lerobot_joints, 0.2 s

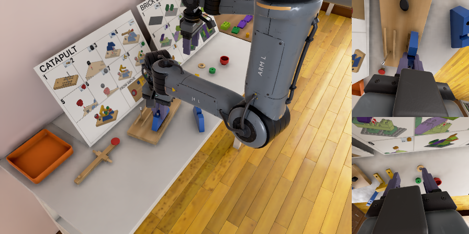R joints -5 1 -7 95 1 -90 6, 401 -203 108, 0 0 -100, 0 -100 0, 60. L joints -11 7 -17 96 -23 -83 -43, 334 145 69, 1 0 -100, -99 -11 -1, 17. Torso joints 563. Base. Camera -43 705 782, 33 -59 -73, -87 -50 1
{"right_j1.pos": -5.0, "right_j2.pos": 0.7, "right_j3.pos": -7.0, "right_j4.pos": 95.3, "right_j5.pos": 0.6, "right_j6.pos": -90.3, "right_j7.pos": 6.5, "right_grip.pos": 64, "left_j1.pos": -10.9, "left_j2.pos": 6.7, "left_j3.pos": -16.8, "left_j4.pos": 96.2, "left_j5.pos": -23.0, "left_j6.pos": -82.5, "left_j7.pos": -43.1, "left_grip.pos": 18, "t1.pos": 563.2, "forward.pos": 0.0, "left.pos": 0.0, "turn_left.pos": 0.0}

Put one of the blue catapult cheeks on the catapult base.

{"right_j1.pos": -5.0, "right_j2.pos": 0.7, "right_j3.pos": -7.0, "right_j4.pos": 95.4, "right_j5.pos": 0.6, "right_j6.pos": -90.3, "right_j7.pos": 6.5, "right_grip.pos": 64, "left_j1.pos": -10.6, "left_j2.pos": 7.3, "left_j3.pos": -17.5, "left_j4.pos": 94.8, "left_j5.pos": -22.5, "left_j6.pos": -81.0, "left_j7.pos": -42.7, "left_grip.pos": 0, "t1.pos": 563.2, "forward.pos": 0.0, "left.pos": 0.0, "turn_left.pos": 0.0}
